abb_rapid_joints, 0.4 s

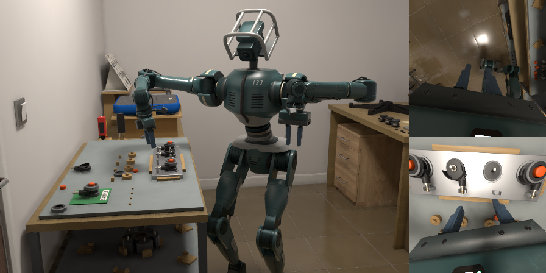R joints 109 57 -114 96 -72 84 -106, 453 -297 120, -13 10 -99, 63 78 0, 66. L joints 113 74 -103 122 -79 95 48, 360 310 172, -1 -1 -100, 0 -100 1, 31. Torso joints 340. Base. Camera 1883 786 585, -84 -48 -24, -49 87 -2
T_ROB_R: MoveAbsJ [108.7,56.6,-113.5,95.9,-71.7,84.0,-105.9], vmax, fine, tool0;
T_ROB_R: g_MoveTo 65.7;
T_ROB_L: MoveAbsJ [113.3,73.7,-103.0,122.2,-78.8,94.7,48.2], vmax, fine, tool0;
T_ROB_L: g_MoveTo 30.8;
Set_torso [340.1];
Set_base [0.0,0.0,0.0];

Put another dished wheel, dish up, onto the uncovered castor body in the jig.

T_ROB_R: MoveAbsJ [103.8,47.7,-113.1,78.5,-73.9,80.5,-99.0], vmax, fine, tool0;
Set_base [0.1,0.1,0.0];
